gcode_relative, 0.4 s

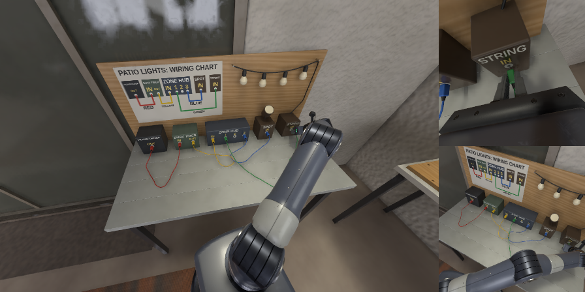R 536 -592 69, 70 -14 -70, -19 -98 0, 14. Camera 18 104 661, 67 -24 -70, -35 -94 -1

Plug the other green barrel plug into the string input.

G91 G1 X14.4 Y-3.0 Z-0.2 A0.0 B0.0 C0.0 S0.0
